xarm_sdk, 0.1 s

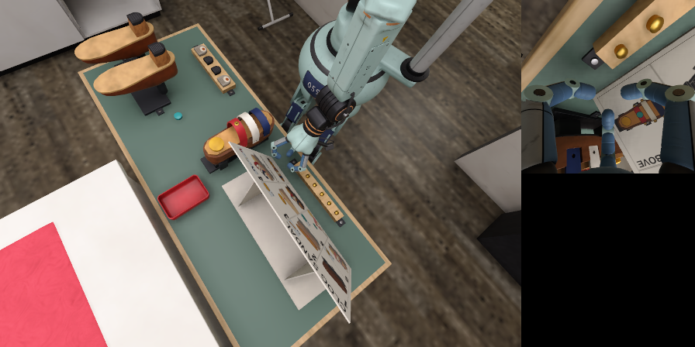R 389 78 37, 41 -12 -90, 91 13 40, 36, tips 0 -26 132, 23 13 132, -22 13 133. Base. Camera 708 184 746, -31 -17 -94, -65 75 7
arm.set_servo_cartesian([389.1, 78.4, 37.1, 156.3, 9.1, 94.0])
arm.set_gripper_position(214)
arm.move_thumb(0.0, -26.0, 132.5)
arm.move_index(22.6, 13.3, 132.4)
arm.move_middle(-22.1, 12.7, 132.7)
base.move(0.0, 0.0, 0.0)

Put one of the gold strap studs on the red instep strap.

arm.set_servo_cartesian([404.0, 73.6, 34.1, 156.3, 9.1, 94.0])
arm.set_gripper_position(215)
arm.move_thumb(0.0, -25.5, 131.8)
arm.move_index(22.2, 13.5, 133.0)
arm.move_middle(-22.3, 12.8, 132.9)
base.move(0.1, 0.0, 0.0)
